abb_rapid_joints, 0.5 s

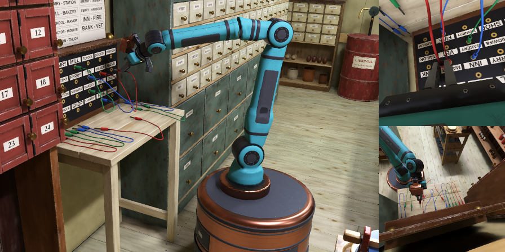R joints -31 -12 112 -41 45 58, 629 222 234, 76 -8 -65, 10 99 0, 13. Camera -354 1794 678, 35 -86 -36, -92 -39 4
MoveAbsJ [-31.1,-12.4,112.4,-41.2,44.6,57.6], vmax, fine, tool0;
g_MoveTo 12.7;

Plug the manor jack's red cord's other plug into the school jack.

MoveAbsJ [-36.3,-5.2,101.8,-39.7,47.1,55.6], vmax, fine, tool0;
g_MoveTo 0.0;
